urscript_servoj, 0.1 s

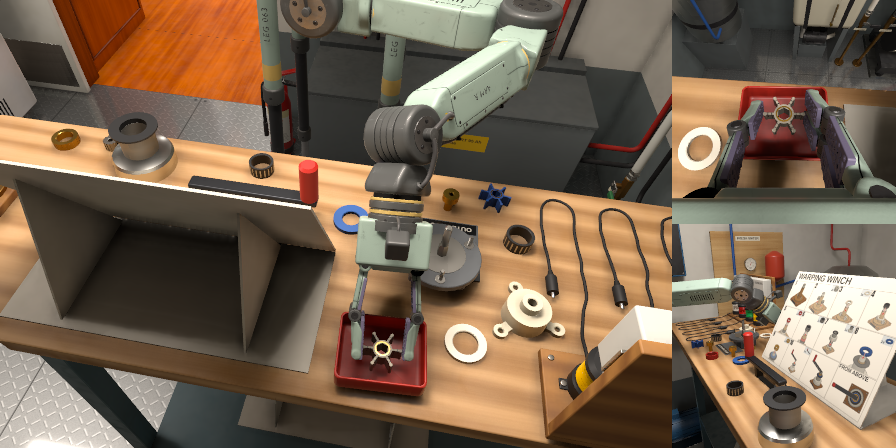R joints -82 92 85 115 116 59 -45, 807 202 48, 71 6 -70, 8 -100 0, 47. Torso joints 618. Base. Camera 1083 185 587, -63 -10 -77, -18 98 2
servoj([-1.4321, 1.6103, 1.4805, 1.9987, 2.0324, 1.0236, -0.7855])
rq_move(155)
set_torso([0.618])
set_base([0.000, 0.000, 0.0000])

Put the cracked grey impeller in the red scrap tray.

servoj([-1.4340, 1.6046, 1.4832, 1.9992, 2.0371, 1.0164, -0.7818])
rq_move(172)
set_base([0.000, 0.000, 0.0001])
